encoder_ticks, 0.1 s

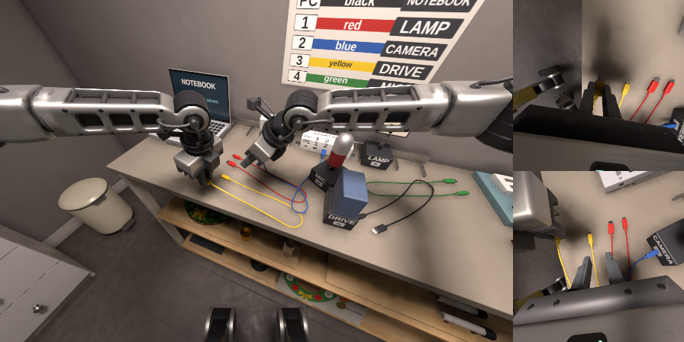R joints 95 29 -102 102 -96 46 14, 478 23 98, 26 51 -82, 89 -46 0, 26. L joints 95 36 -102 105 -94 84 129, 437 142 61, 7 10 -99, 86 -51 1, 15. Torso joints 347. Base. Head 0 46. Camera 121 0 421, 70 0 -72, 0 -100 0
3126,2374,891,3210,954,2567,2211,26,3128,2452,885,3245,974,3002,3520,15,347,0,0,2048,2048,2570

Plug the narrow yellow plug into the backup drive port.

3112,2307,884,3183,910,2558,2273,26,3179,2550,906,3347,1014,3048,3516,0,347,0,0,2048,2047,2569
